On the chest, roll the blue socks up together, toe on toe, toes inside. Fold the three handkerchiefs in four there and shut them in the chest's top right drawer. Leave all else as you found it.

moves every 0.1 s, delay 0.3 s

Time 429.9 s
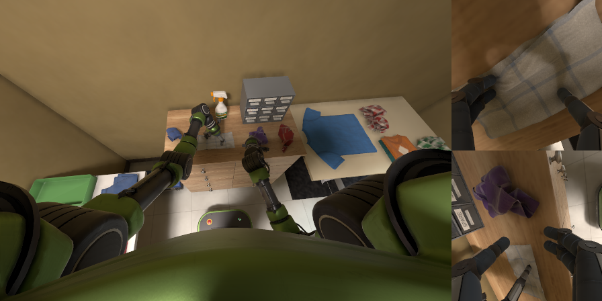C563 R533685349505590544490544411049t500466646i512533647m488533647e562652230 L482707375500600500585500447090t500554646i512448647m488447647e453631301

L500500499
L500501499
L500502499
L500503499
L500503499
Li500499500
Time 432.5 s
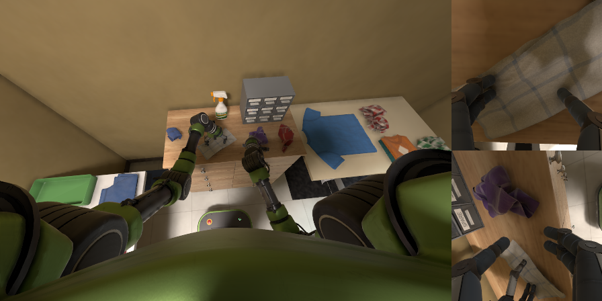C563 R533685350505590544490544411049t500466646i512533647m488533647e561652230 L485708371499600501600501507090t500554646i512447647m488447647e452642285

L503503490500479498500
L503503490500479499500
L503503489500479499500
L503503489500479499500m500501500
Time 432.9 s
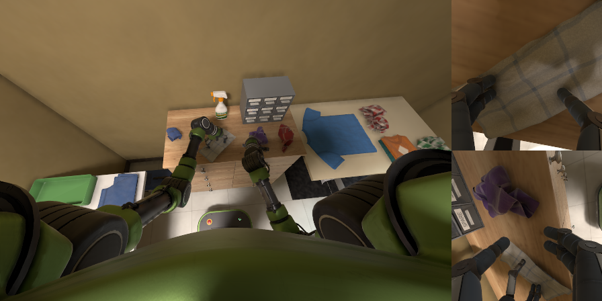C563 R533685350505590544490544411049t500466646i512533647m488533647e561652230 L486708369499600501596500529090t500554646i512447647m488447647e451645280

L504503489500480498500
L504502490500480498500
L503502490500480499500
L503503491501481499500
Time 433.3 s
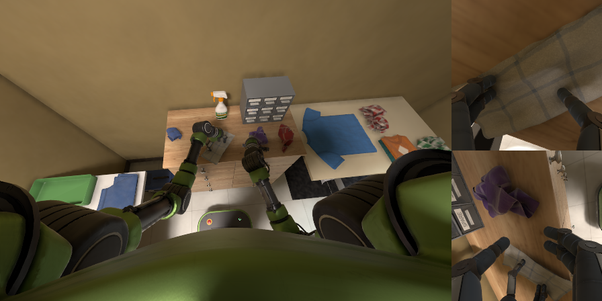C563 R533685350505590544490544411049t500466646i512533647m488533647e561652230 L486708366499600500587501550090t500554646i512448647m488447647e451648274

L503503491501482499500
L503502490501482499500
L503502490501483499500i500499500
L503503490501483499500
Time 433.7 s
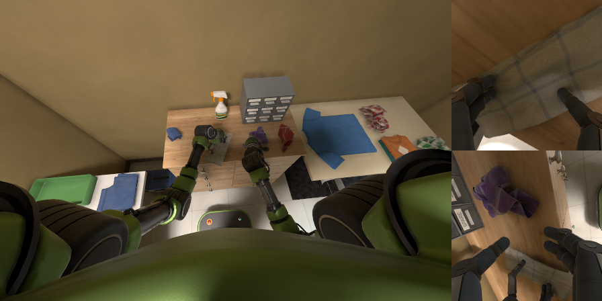C563 R533685350505590544490544411049t500466646i512533647m488533647e561652230 L488708364499600500575500566090t500554646i512448646m488447646e451649270

L503503491500484499500
L502503492500485499500m500500501
L501502494501489499500
Li500500501
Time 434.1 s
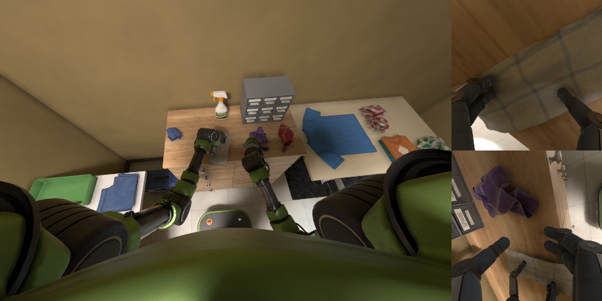C563 R533685350505590544490544411049t500466646i512533647m488533647e561652230 L488708361499600500562500579090t500554646i512447646m488447646e451650266

hold
hold
hold
R497502490504499499500 L499492498500501499500t500496500i500503500m500504500
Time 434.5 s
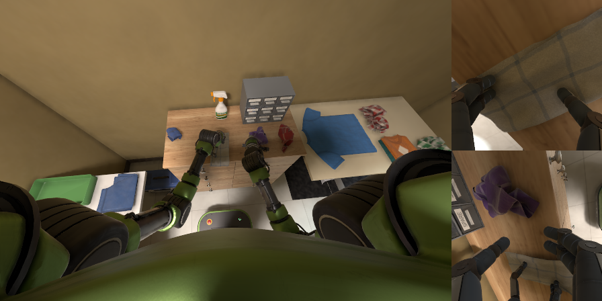C563 R533685350505590544490544411049t500466646i512533647m488533647e561652230 L489708360500600500553500585090t500554646i512447647m488447647e451651264

R495505481507498499500 L497481498t500488500i500511500m500511500
R492508473511498499500 L494472499501502499500t500488500m500511500
R490509471512497499500 L491469499501503499500t500489500i500511500m500511500
R489510473513497499500 L486473499502504499500t500495500i500503500m500504500
R488512476512497499500 L481478499502505498500t500486498i500510499m500510499
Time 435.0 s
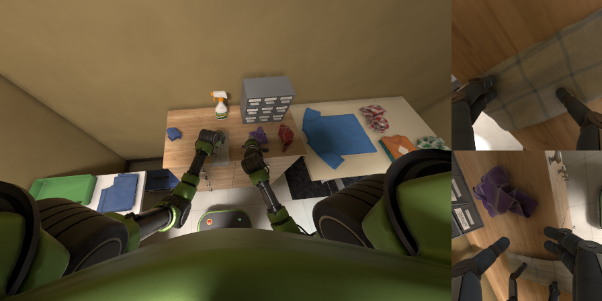C563 R532686348505589546491546412050t500466646i512533647m488533647e563651228 L489706360500600500553500585082t500550646i512451647m488451647e451651263

R487513479512497500500 L473483499503506498500t500497500i500502500m500502500
R485514481512497500500 L467485498503507497500t500490499i500509499m500509499
R484515482512497500500 L459486496504507497500t500505501i500499500m500498500
R483516483513497500500 L454487495504507497500
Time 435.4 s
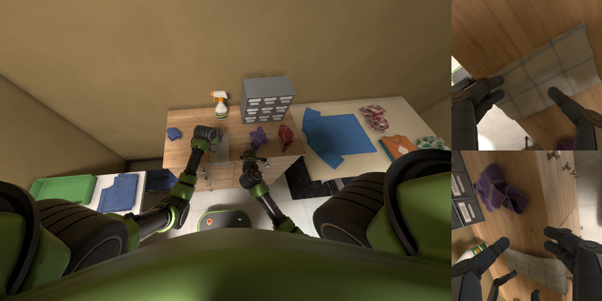C563 R529689340505582558494558419050t500466646i512533647m488533647e572648221 L485698360501600502556498583060t500538645i512460647m488461647e449651262

R483517484513497500500 L450489494504507497500
R482517485513497500500 L449490494504507497500t500503500
R480518486513497500500 L450491494504507497500i500499500
R478518487514497500500 L452493493504507497500
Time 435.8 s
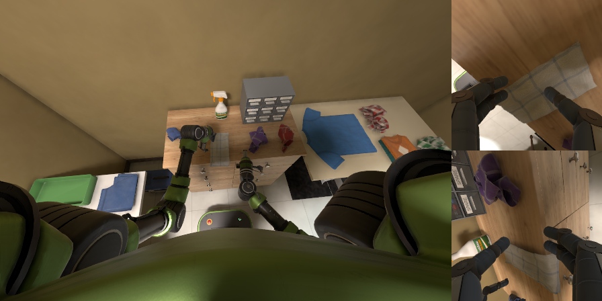C563 R524694334503574568496568427050t500466646i512533647m488533647e579646222 L474693359505600505562493578055t500536646i512464646m488464646e446652258

R474520488515497500500 L454494492504507497500
R470521488516497500500 L457495491503508497500
R465522489516497500500 L459496490503508497500
R462523489517497500500 L461496490503508498500
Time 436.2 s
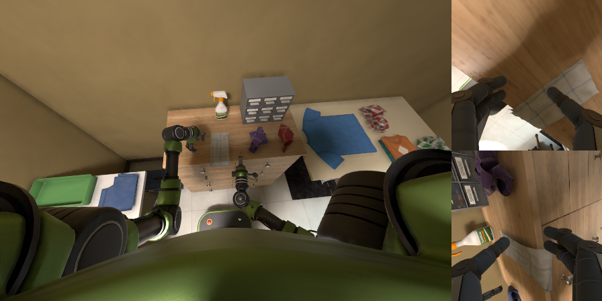C563 R519699331501563578499578437050t500466646i512533647m488533647e582647228 L458690358509599509567487573060t500539646i512463646m488462646e443653255

R461522491516497500500 L465497490503507498500
R462520493516497500500 L469498491502507498500
R466515496514498501500 L476499492502506498500
R471512501513498501500 L482499495501506498500
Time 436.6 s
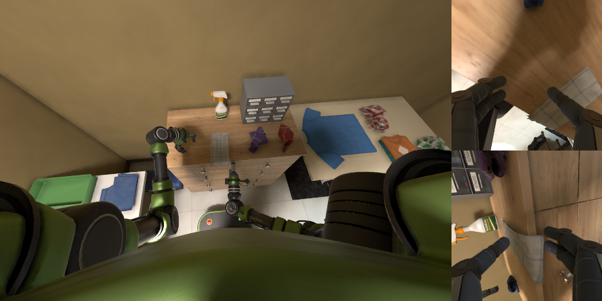C563 R508706328499548588500588452050t500466646i512533647m488533647e576650239 L445689356513598512573482566060t500539646i512462646m488462646e441653254

R478508511511499501500 L489499496
R483505520510499500500 L493499498500503500500
R490503519 L497499499500502500500
hold
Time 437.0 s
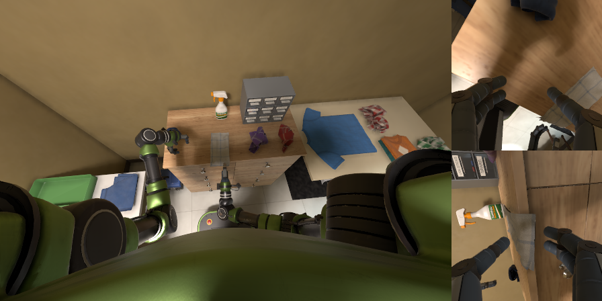C563 R499711326497534594501594466050t500466646i512533647m488533647e562654247 L437689354516598513576479561060t500539646i512462646m488462646e440653254

L500499499
hold
hold
hold
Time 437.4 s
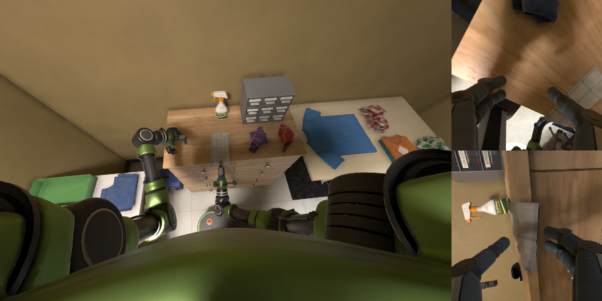C563 R493712332496524597501597476050t500466646i512533647m488533647e551654250 L435689353517598513578479558060t500539646i512462646m488462646e439653255

hold
hold
L501500500
hold
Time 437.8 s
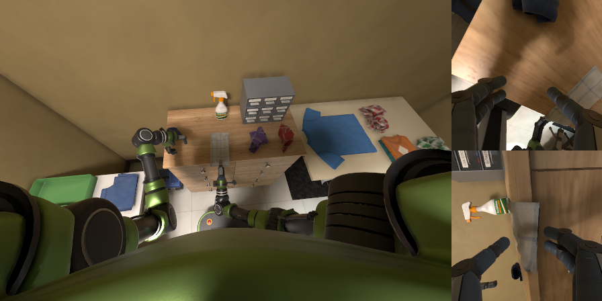C563 R493712332496524597501597476050t500466646i512533647m488533647e551654251 L434689353517598513579478558060t500539646i512462646m488462646e439653255

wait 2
R500501503t500505500i500495500m500495500
R500502507
R499502509t500505500i500495500m500495500
R499502507t500505500i500495500m500494500
Rt500506500i500495500m500494500
R500499502t500505500i500495500m500494500 L501499499
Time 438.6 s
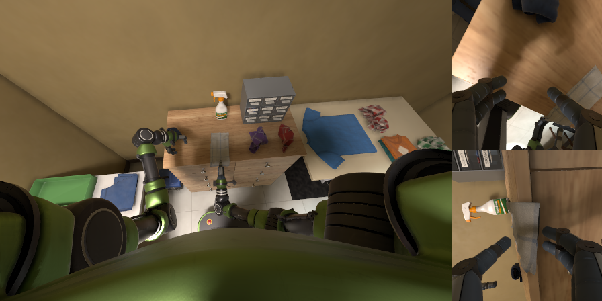C563 R493713333496524597501597476043t500469646i512530647m488530647e550654251 L434689353517598513579479558060t500539646i512462646m488462646e439653255

Rt500505500i500495500m500494500
R501498499t500505500i500495500m500494500
R501498498t500505500i500495500m500494500
Rt500506500i500495500m500494500
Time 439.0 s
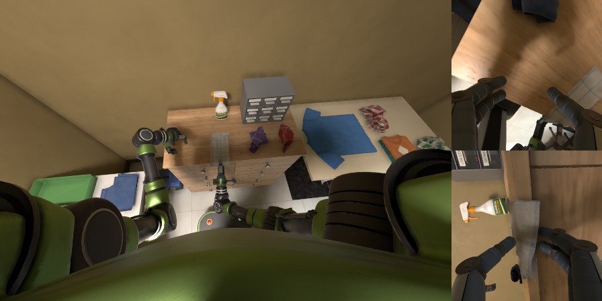C563 R493713335496524597501597476031t500476646i512524647m488523647e549654252 L435689353517598513579479558060t500539646i512462646m488462646e439653255

R501498498t500505500i500495500m500494500
R500497498t500506500i500495500m500499500
R500497498t500506500i500495500m500499499
R500497498t500506500i500495500
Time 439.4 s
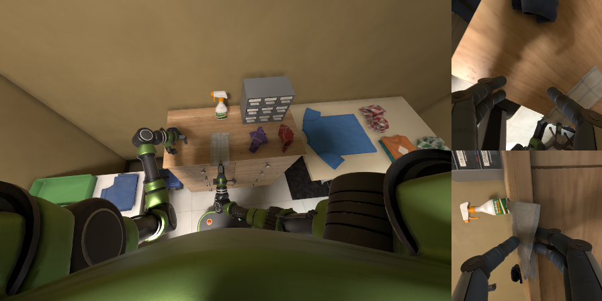C563 R493713335496525597501597475019t500482646i512519647m488517647e549654251 L435689353517598513579479558060t500539646i512462646m488462646e439653255

R501498497t500506500i500494500
R501498497t500506500i500494500
Rt500506500i500494500
R501498498t500507500i500494500
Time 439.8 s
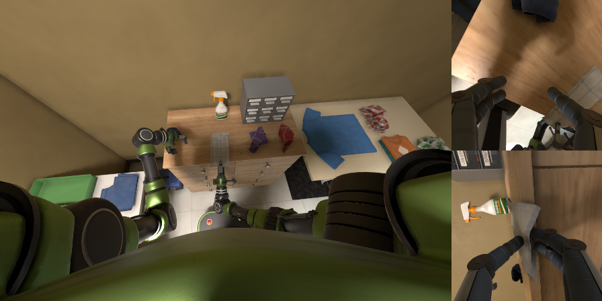C563 R493712335496525597501597476009t500488646i512513647m488516647e550654251 L435689353517598513579479558060t500539646i512462646m488462646e439653255

Rt500506499i500493499
Rt500502499i500492499
Rt500507497i500493497m500496499
Rt500515493i500488494m500490497
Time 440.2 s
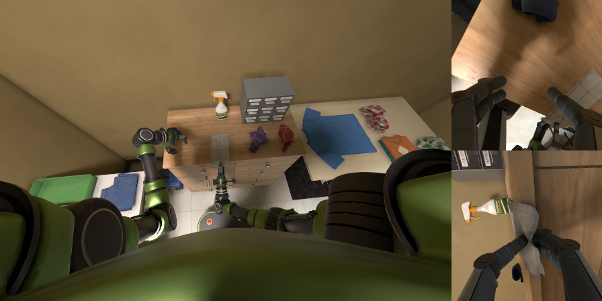C563 R493712334496524597501597476002t500494647i512509648m488516647e550654251 L435689353517598513579479558060t500539646i512462646m488462646e439653255

Rt500522487i500483490m500485494
Rt500523486i500480490m500486494
Ri500479490
hold
